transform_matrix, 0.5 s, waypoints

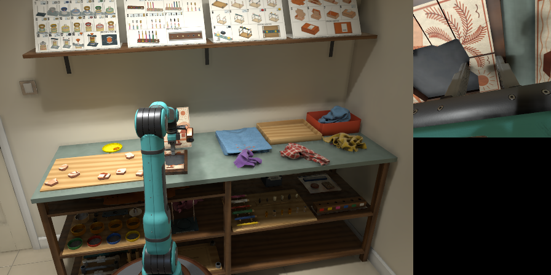R 622 291 33, 0 0 -100, 85 52 0, 47. Base. Camera -783 -725 905, 79 45 -42, 48 -88 -3
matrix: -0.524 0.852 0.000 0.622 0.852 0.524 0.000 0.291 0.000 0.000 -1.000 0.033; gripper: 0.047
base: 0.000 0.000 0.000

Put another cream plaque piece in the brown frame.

matrix: -0.550 0.835 -0.003 0.620 0.835 0.550 -0.002 0.293 0.000 -0.003 -1.000 0.044; gripper: 0.075
